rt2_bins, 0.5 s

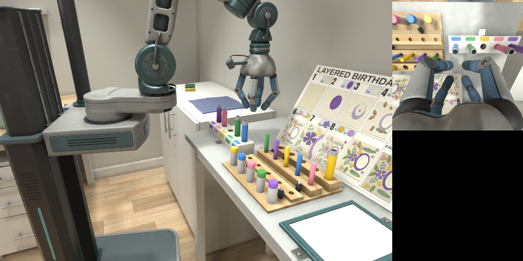R 528 -34 161, 0 0 -100, 51 86 0, 34, tips 0 -27 157, 27 0 158, 0 26 157, -26 0 158. Base. Camera 255 -813 406, 9 92 -38, 99 -11 -3

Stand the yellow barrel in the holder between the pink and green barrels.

0 168 40 130 128 128 128 202 128 128 128 128 128 128 128 128 128 128 128 128 128 128 128
